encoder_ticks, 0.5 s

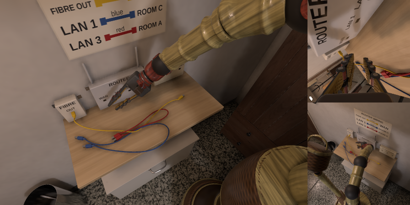R joints -37 15 57 65 80 41 -7, 493 574 99, -6 77 -63, -37 -61 -71, 25. Torso joints 331. Camera 56 468 624, 62 -9 -78, -17 -99 -1
1628,2221,2698,2793,2961,2519,1963,25,331

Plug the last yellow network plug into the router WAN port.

1664,2200,2549,2951,2609,2462,2336,25,331
